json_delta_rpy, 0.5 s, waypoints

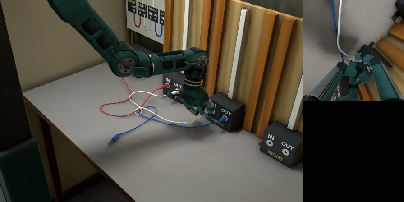R 534 -187 882, 43 -11 -90, 90 0 43, 23, tips 0 30 107, 12 7 154, -13 8 154. Base. Camera -311 -823 1638, 56 61 -56, 74 -67 1

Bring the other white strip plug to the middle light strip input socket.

{"arm": {"position": {"x": 14.3, "y": 0.0, "z": -0.5}, "grip": 0.05, "thumb": {"thumb_x": 0.0, "thumb_y": -0.4, "thumb_z": -0.7}, "index": {"index_x": -13.6, "index_y": -8.2, "index_z": -7.5}, "middle": {"middle_x": 11.9, "middle_y": -6.5, "middle_z": -6.3}}, "base": {"forward": 0.1, "left": 0.0, "turn_left": 0.0}}
